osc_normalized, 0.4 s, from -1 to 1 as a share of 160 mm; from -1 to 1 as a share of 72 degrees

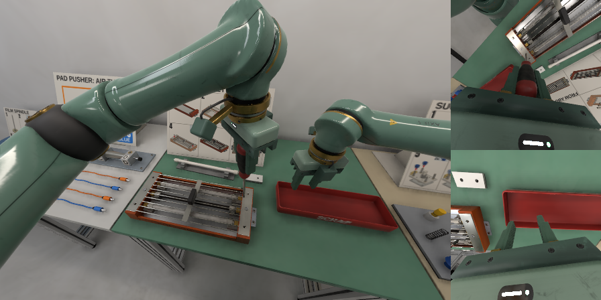R 393 -272 101, 0 0 -100, -5 -100 0, 45. L 387 -84 229, 0 -8 -100, 94 34 -3, 29. Base. Head -8 43. Camera 172 -11 472, 73 -10 -68, -13 -99 0

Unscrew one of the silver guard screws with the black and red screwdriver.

[0.000, 0.000, 0.000, 0.000, 0.000, 0.000, 0.17, -0.055, -0.083, -0.090, 0.054, -0.017, -0.391, 1.00, 0.000, 0.000, 0.000, 0.000, 0.000]
